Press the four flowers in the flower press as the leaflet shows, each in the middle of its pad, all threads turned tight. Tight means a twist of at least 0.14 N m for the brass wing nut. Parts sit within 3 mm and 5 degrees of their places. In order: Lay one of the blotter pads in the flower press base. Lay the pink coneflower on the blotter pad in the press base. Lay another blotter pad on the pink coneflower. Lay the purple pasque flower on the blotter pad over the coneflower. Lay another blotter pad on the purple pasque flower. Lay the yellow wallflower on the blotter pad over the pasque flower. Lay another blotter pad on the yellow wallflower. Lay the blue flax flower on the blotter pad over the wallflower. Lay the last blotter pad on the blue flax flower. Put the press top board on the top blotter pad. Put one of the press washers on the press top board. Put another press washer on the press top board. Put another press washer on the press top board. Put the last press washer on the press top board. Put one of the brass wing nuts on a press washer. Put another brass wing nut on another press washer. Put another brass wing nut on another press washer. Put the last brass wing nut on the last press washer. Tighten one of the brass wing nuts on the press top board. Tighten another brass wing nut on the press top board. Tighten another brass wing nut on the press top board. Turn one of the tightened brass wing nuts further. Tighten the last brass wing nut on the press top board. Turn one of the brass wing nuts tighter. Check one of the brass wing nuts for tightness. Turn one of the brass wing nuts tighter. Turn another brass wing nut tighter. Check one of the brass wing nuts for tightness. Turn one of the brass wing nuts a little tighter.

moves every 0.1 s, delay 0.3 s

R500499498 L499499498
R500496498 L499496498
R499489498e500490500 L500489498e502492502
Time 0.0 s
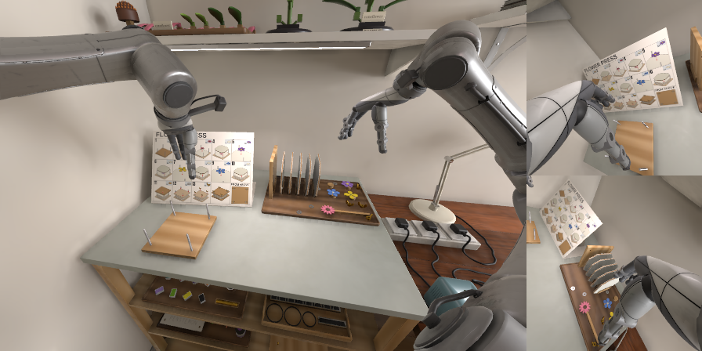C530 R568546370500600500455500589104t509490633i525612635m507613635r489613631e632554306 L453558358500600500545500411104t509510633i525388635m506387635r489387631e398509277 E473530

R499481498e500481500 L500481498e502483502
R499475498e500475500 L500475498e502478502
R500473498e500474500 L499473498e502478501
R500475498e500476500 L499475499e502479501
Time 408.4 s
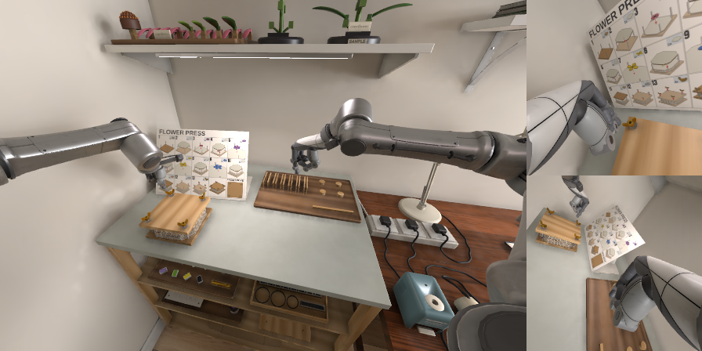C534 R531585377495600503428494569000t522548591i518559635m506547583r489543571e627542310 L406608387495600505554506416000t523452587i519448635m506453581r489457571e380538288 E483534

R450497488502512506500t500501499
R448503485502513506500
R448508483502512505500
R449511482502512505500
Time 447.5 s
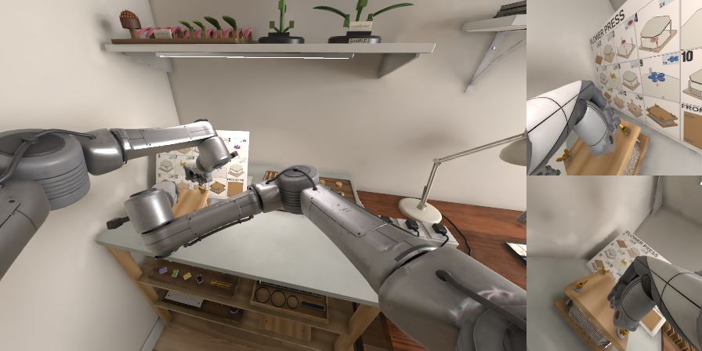C534 R424608358489593534471464589000t522548587i519551634m506547581r489543571e524573338 L440610393486599510579517441000t522452587i518447635m506453580r489457571e415539307 E483534

R500501500i500501501
R500507500e501500500 L500503497
R499514500 L500507495e497508499
R500517500 L500507493500501500500e497509501
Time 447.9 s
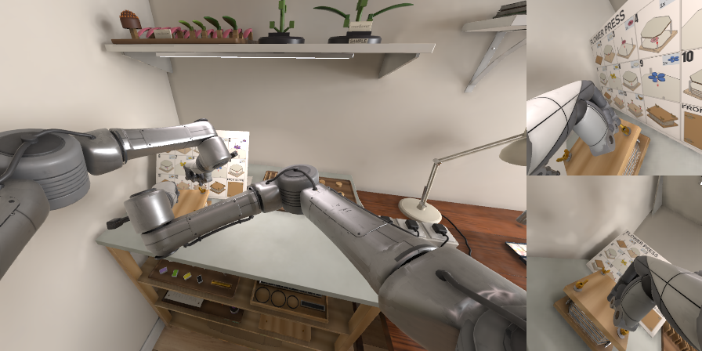C534 R424608358489593534471464589000t522548587i519551634m506547581r489543571e524573338 L440610394486598510579517441000t522452587i518448635m506453580r489457571e415539307 E483534

R500517499 L501504492
R501514499 L501505492
R501512499 L501507493
R501510499 L501510496
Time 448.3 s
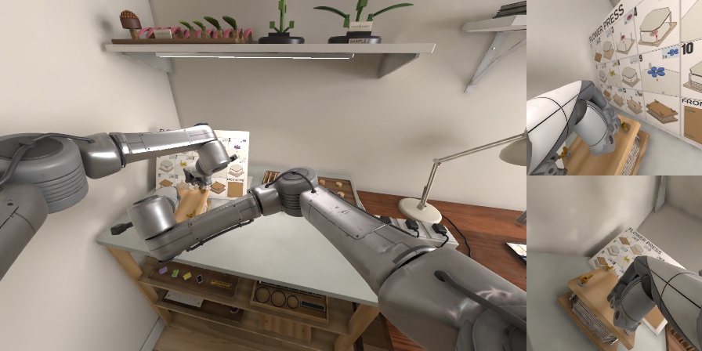C534 R424615359489593534471464589000t522548587i519550634m506547581r489543571e524575338 L439613392486598511578517440000t522452587i519448634m506453580r489457571e414541306 E483534

R500509499 L500510498
R501507500 L497507499
R501507500i499502501 L493502500
L489500503
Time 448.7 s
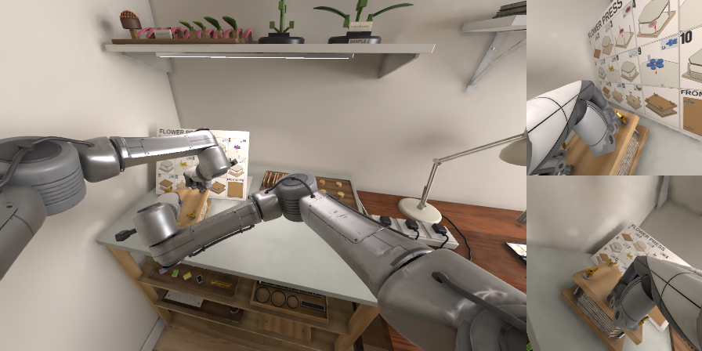C534 R423620359489593534471464589000t522548587i519550634m506547581r489543571e524578337 L440617390486598511578517440000t522452587i519449634m506453580r489457571e412542306 E483534

Ri499503501 L488500507
L492500509
L497500509
L501500509
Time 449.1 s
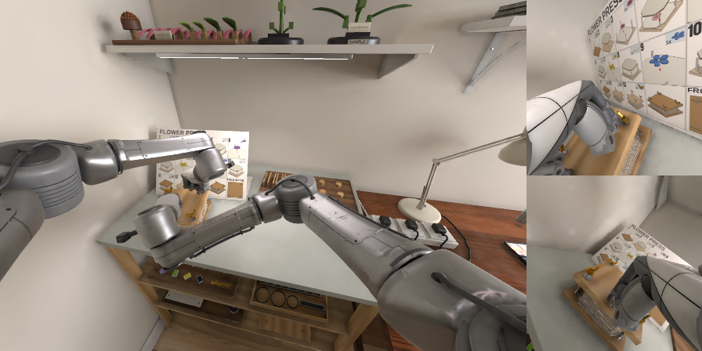C534 R423620359488593535471463589000t522548587i519551634m506547581r489543571e523579337 L436618391486598511578517440000t522452587i519449634m506453580r489457571e411543307 E483534

L503500509
L507500509
L509500507i500499500
L508500504
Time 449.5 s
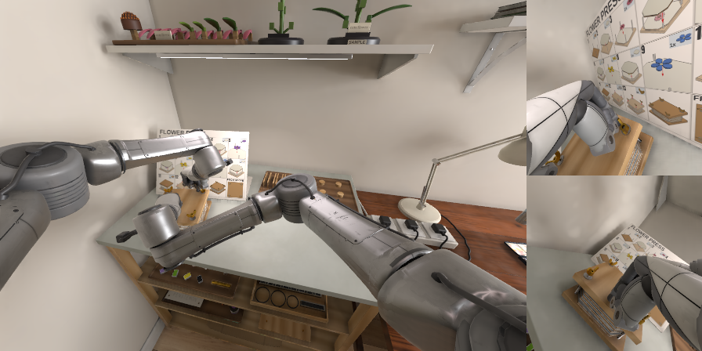C534 R423620359488593535472463588000t522548587i519552635m506547581r489543571e523579338 L435618395486599510578517440000t522452587i519449634m506453580r489457571e412545307 E483534

hold
L499499500i500498501
R501506501 L497497498
R501498501 L497492497
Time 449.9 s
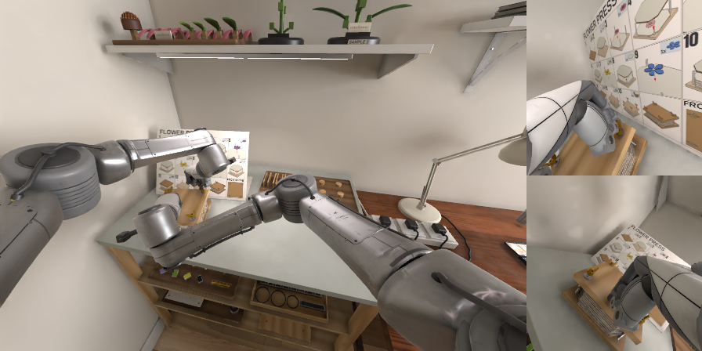C534 R423620359488593535472463588000t522548587i519551634m506547581r489543571e523579337 L437618398486599510578517440000t522453587i519449634m506453580r489457571e416546308 E483534

R501489501i499503501 L499488497i500499500
R501480500e499487503 L504487495i500501500
R501475498i500499500e500483504 L507487492
R501476498 L508487491
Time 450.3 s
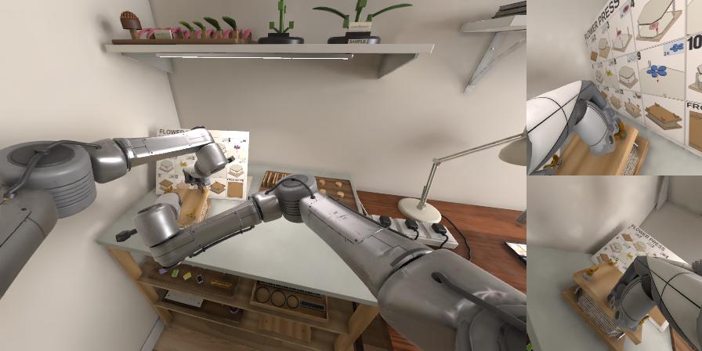C534 R423619359489593534471464589000t522548587i518552635m506547581r489543571e524579337 L436616397486599511578517440000t522452587i519448635m506453580r489457571e415545308 E483534

R501481498 L506490493
R500489499 L503494497
hold
L501499499
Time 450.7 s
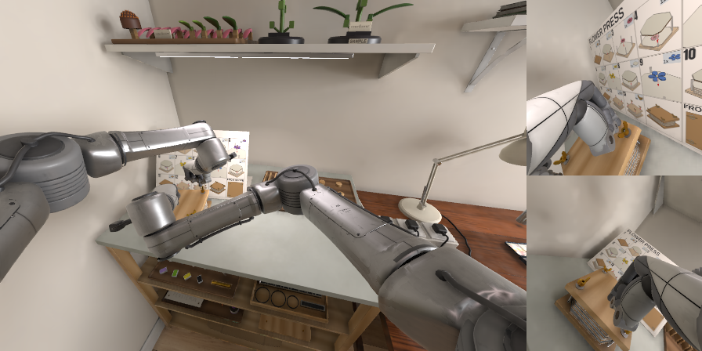C534 R424610359489593534471464589000t522548587i518552635m506547581r489543571e524573338 L439611394486598511578517440000t522452587i519449634m506453580r489457571e414541307 E483534

hold
hold
hold
R501507497 L504503498
R501515496499500500500 L507507497500499500500
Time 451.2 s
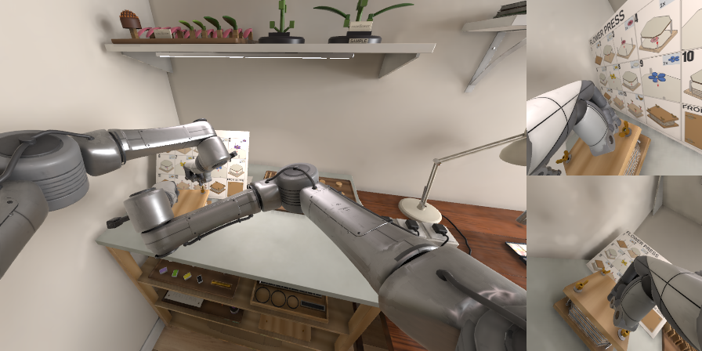C534 R423609359489593534471464589000t522548587i519552635m506547581r489543571e524572338 L439610394486599510578517440000t522452587i519449634m506453580r489457571e414540306 E483534

R501518497 L508507497
R501516499 L508505498
R501514499 L507506498
R501512499 L506508499
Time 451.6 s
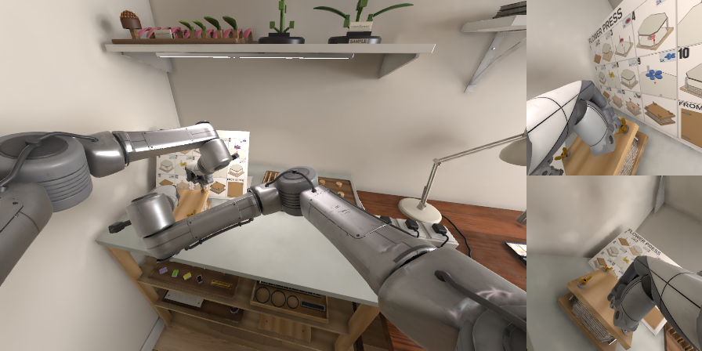C534 R424613358489594533471465589000t522548587i519552635m506547581r489543571e524574338 L441612393486599510579517441000t522452587i519449634m506453580r489457571e415541307 E483534

R501511499e500504499 L504509499
R501509499 L502510498
R501507499i500499500 L500507494
R500507499 L498503491
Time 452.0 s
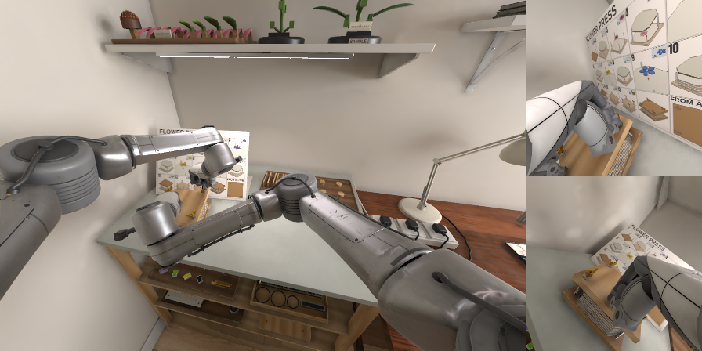C534 R424619358489594533471465589000t522548587i519552635m506547581r489543571e524578337 L443615393486599510579517441000t522452587i519449634m506453580r489457571e417543308 E483534

L494500491
R500506500 L491499493
L489499496
L487500497
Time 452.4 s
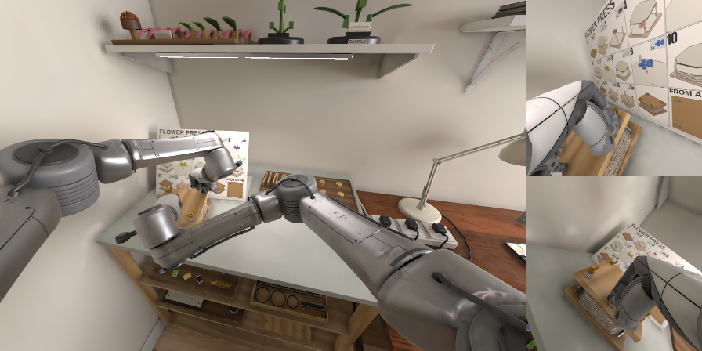C534 R423620358489593534472464589000t522548587i519552634m506547581r489543571e523579337 L443618391486598511579517441000t522452587i519449634m506453580r489457571e416544308 E483534

Ri500501500 L486500500
L486500503i499494502
L488501505
L491501507i498491503
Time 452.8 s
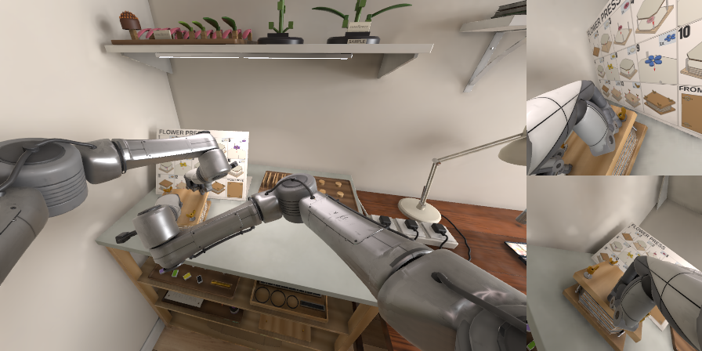C534 R423620358488593534472464589000t522548587i519551634m506547581r489543571e523579337 L439618390486598511578517440000t522452587i520453633m506453580r489457571e412543307 E483534

hold
L498500502i498491503
L501499498
R500503500 L504497495i499495501
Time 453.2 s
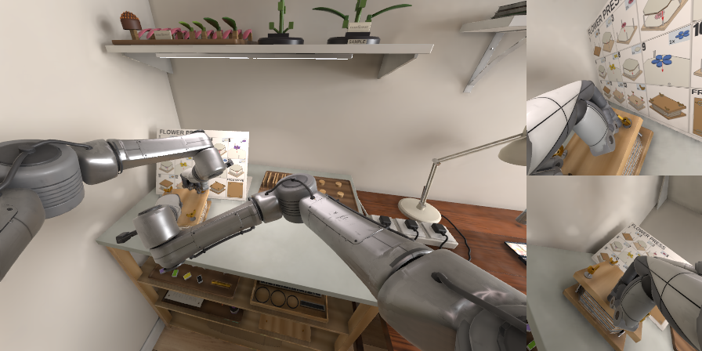C534 R423620359489593534472464589000t522548587i519551634m506547581r489543571e523579337 L435618392486598510579517441000t522452587i519451633m506453580r489457571e411543307 E483534

R500496499 L504492496
R501487499 L504487498i500503499
R501478499 L506486501
R501474499i500501500e499486503 L508487503i501504499
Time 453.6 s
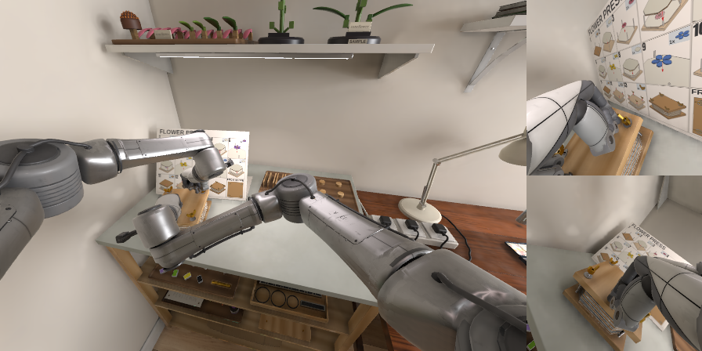C534 R423620358489593534472464589000t522547587i519550634m506547581r489543571e524579337 L436617391486599510579517441000t522452587i518444636m506453580r489457571e411543306 E483534

R501477499e499486503 L508489505i501504499
R501482499i500501500e499489502 L507490504
R500489499i500501500 L504494502i500501500
hold
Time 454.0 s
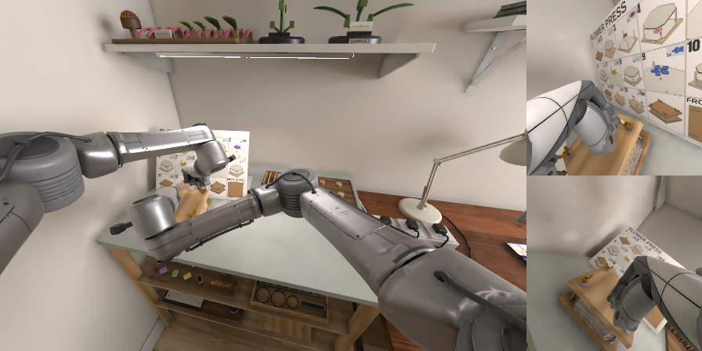C534 R424612358489594534471465589000t522547587i519549634m506547581r489543571e524575338 L438612392486599510579517441000t522452587i518447635m506453580r489457571e412540306 E483534

L500499499
Ri500501500
hold
hold
R501507499501500500500 L499503498
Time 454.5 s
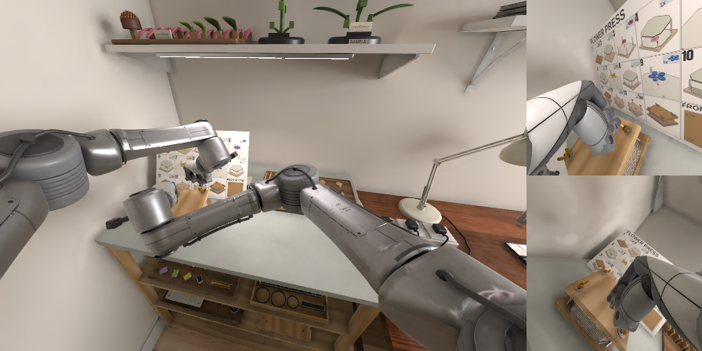C534 R424609358489594533471465589000t522547587i519549633m506547581r489543571e524572338 L440611393486599510579517441000t522452587i519448635m506453580r489457571e415540307 E483534

R501515500 L498507496
R500518500 L497508494
R500516500 L497505493
R501514499 L498505492
R501512499 L499507493
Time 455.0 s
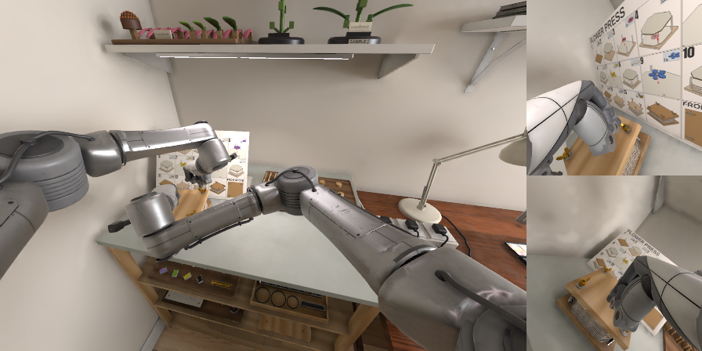C534 R424612358489593534471464589000t522547587i519549633m506547581r489543571e524574338 L439612393486599510579517441000t522452587i519448635m506453580r489457571e414540307 E483534

R501510499e500504499 L500509496
R501509499e500503499 L499510498
R501507500e500504499 L496507501
R501507500i499504501e500504499 L494503504
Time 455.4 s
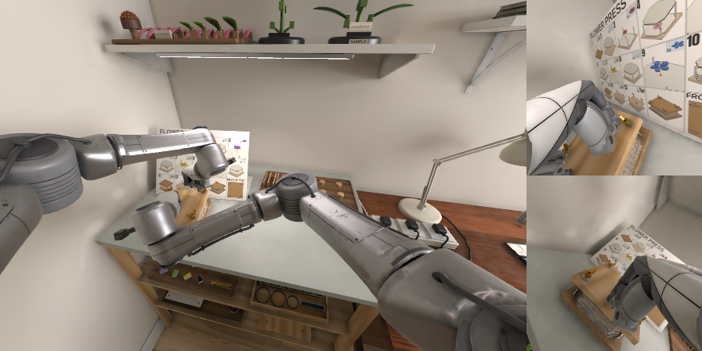C534 R424618358489593534471464589000t522547587i519549633m506547581r489543571e524578337 L438615390486598511579517441000t522452587i519448635m506453580r489457571e412541306 E483534

L493500508
Ri499505502 L494500510
Ri499502501 L498500511
Ri499504501 L502500511
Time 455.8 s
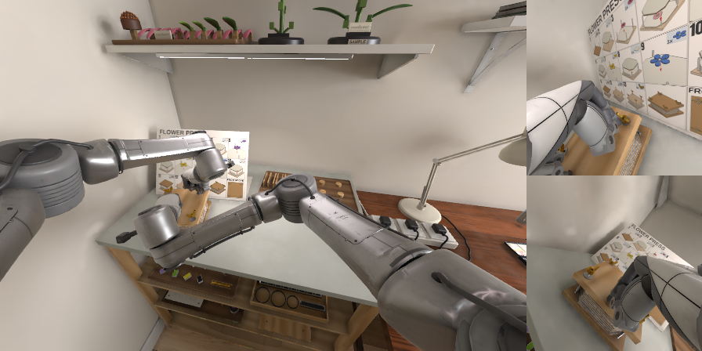C534 R423620359489593535471463589000t522547587i519549633m506547581r489543571e523579337 L436618391486599510579517441000t522452587i519448635m506453580r489457571e411543306 E483534

Ri499504501 L507500509i499497501
L510500507
Ri499505502 L513501505
Ri499506502 L512501503
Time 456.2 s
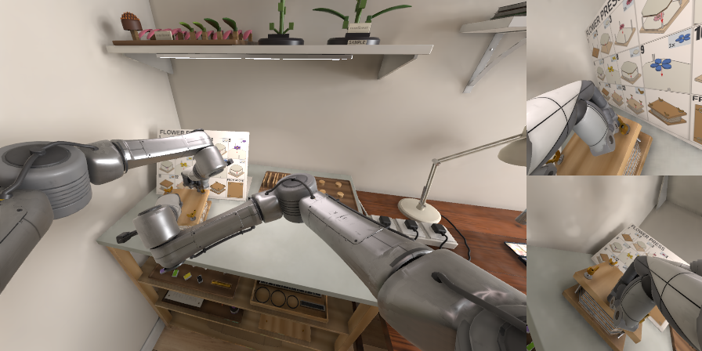C534 R423620359488593535471463589000t522548587i519550634m506547581r489543571e524579338 L435618396486599510579517441000t522452587i519450634m506453580r489457571e414545308 E483534

Ri499505502 L509501501
Ri499504501 Li501504499
Ri499503501 L499499501
R500506501 L495497501i501505498
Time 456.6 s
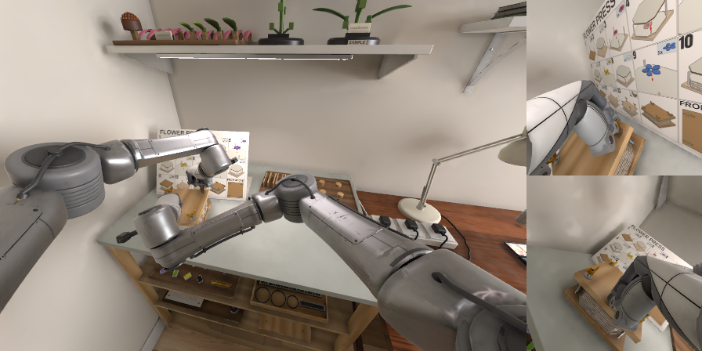C534 R423620359488593535471463589000t522548587i519551634m506547581r489543571e524579338 L439618398486598510579517441000t522452587i518445636m506453580r489457571e418546309 E483534

R501498501i499505501 L495493499
R501489501 L497488497i500503499
R500480500500500500500 L500486493i500503499
R501475498i499503501 L504486489
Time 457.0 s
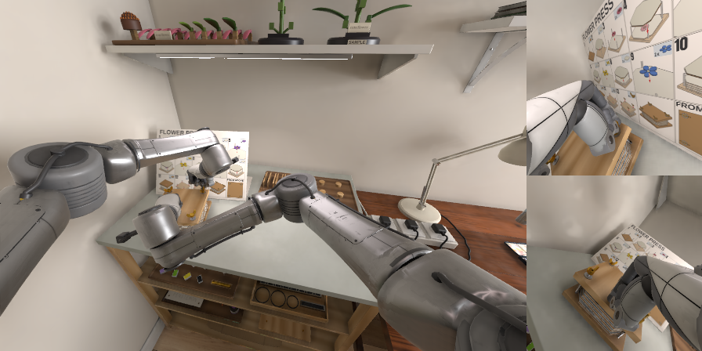C534 R423620359488593535471463589000t522548587i519551634m506547581r489543571e523579337 L439618398486598510579517441000t522452587i519448635m506453580r489457571e418546309 E483534

R501476497i500502501e499486503 L504487489i500501500
R501481498i500501500 L503489492i500499501
R500489499i500499500 L501494495i500498501
Ri500499500
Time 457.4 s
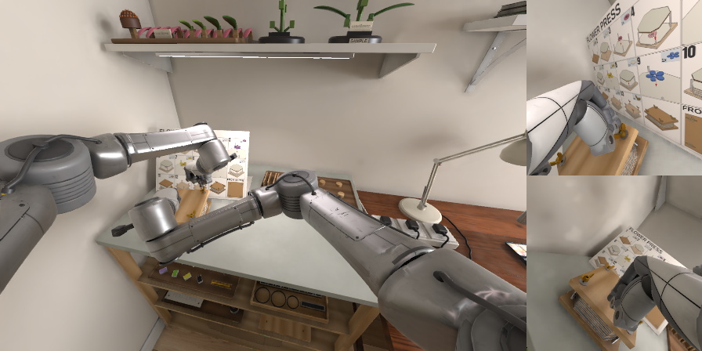C534 R424614358489593534471464589000t522548587i519552634m506547581r489543571e524576337 L439613395486598511579517441000t522452587i519450634m506453580r489457571e416541307 E483534

Ri500499500
L501499499
R501499499
hold
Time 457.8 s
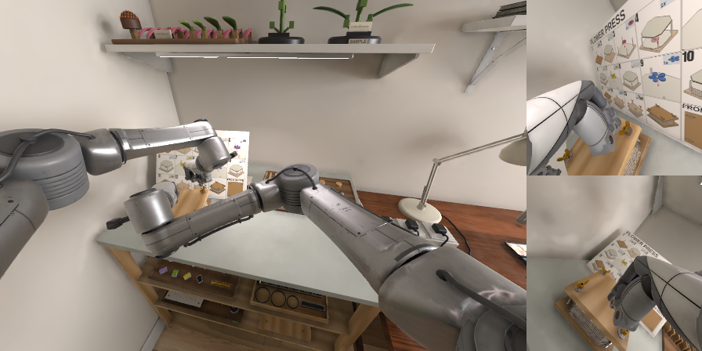C534 R424609358489593534471464589000t522548587i518553635m506547581r489543571e524572338 L439610394486599510579517441000t522452587i519449634m506453580r489457571e415539307 E483534

R501501499
R501507500 L502503499
R501514500 L505507499500501501500
R501517500 L507507499
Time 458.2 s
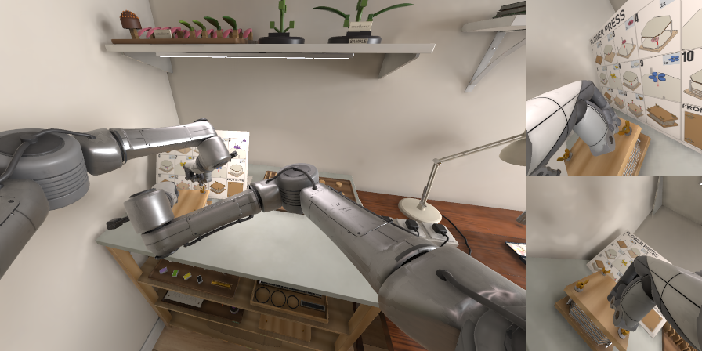C534 R424609358489593534471464589000t522548587i519552635m506547581r489543571e524572338 L440610393486599510579517441000t522452587i519449634m506453580r489457571e415539307 E483534

R501516499 L508505498
R501514499 L507505497e504510502
R501512499 L506507498
R500510499e499503499 L504509499
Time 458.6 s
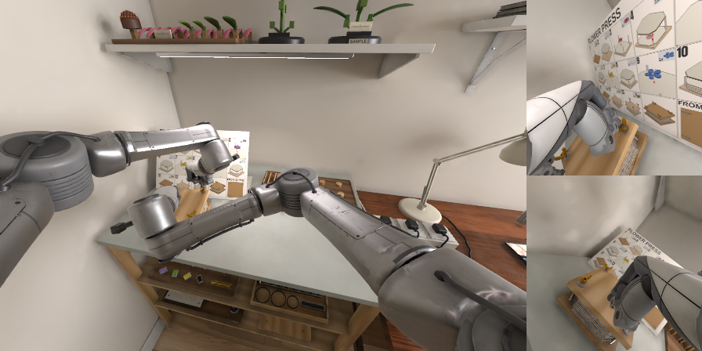C534 R424614359489593534471464589000t522548587i519552635m506547581r489543571e524575338 L441613394486598510578518440000t522452587i519449634m506453580r489457571e416541307 E483534

R501509499 L501510498
R501507499 L499507494
R501507499 L496503491
L492501492i499499500
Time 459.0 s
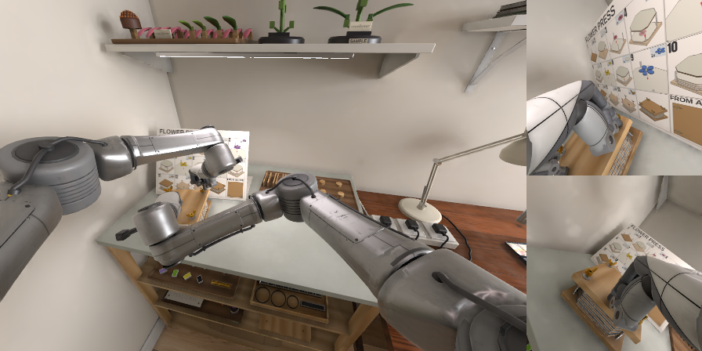C534 R424619359489593534471464589000t522548587i519552634m506547581r489543571e524578337 L443616393486598510578518440000t522452587i519449634m506453580r489457571e417543308 E483534

L489500495
R500506501 L488500498
L487500500i499495502
L486500502
